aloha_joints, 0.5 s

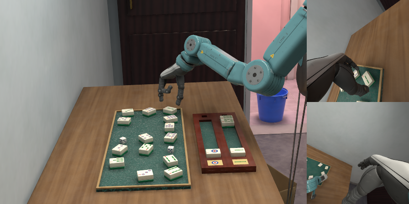R joints 124 -2 -59 66 68 -114 61, 470 24 1391, 0 0 -100, 100 0 0, 96, tips 15 -12 123, 21 106 124, 4 106 125. L joints 35 12 -36 87 5 -72 14, 560 130 861, 6 20 -98, -95 30 0, 36, tips 15 -11 125, 15 -82 126, 6 -43 74. Torso joints 358. Base. Camera 33 1584 1424, 35 -87 -35, -93 -36 -5
[0.608, 0.204, -0.623, 1.516, 0.095, -1.262, 0.250, 0.38, 0.015, -0.011, 0.125, 0.015, -0.082, 0.126, 0.006, -0.043, 0.074, 2.158, -0.038, -1.035, 1.152, 1.188, -1.989, 1.066, 1.00, 0.015, -0.012, 0.123, 0.021, 0.106, 0.124, 0.004, 0.106, 0.125, 0.358, 0.000, 0.000, 0.000]

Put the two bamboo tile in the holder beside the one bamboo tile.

[0.597, 0.212, -0.661, 1.438, 0.088, -1.168, 0.283, 0.24, 0.015, -0.019, 0.125, 0.015, -0.071, 0.126, 0.006, -0.044, 0.074, 2.158, -0.038, -1.035, 1.152, 1.188, -1.989, 1.066, 1.00, 0.015, -0.012, 0.123, 0.021, 0.106, 0.124, 0.004, 0.106, 0.125, 0.358, 0.000, 0.000, 0.000]
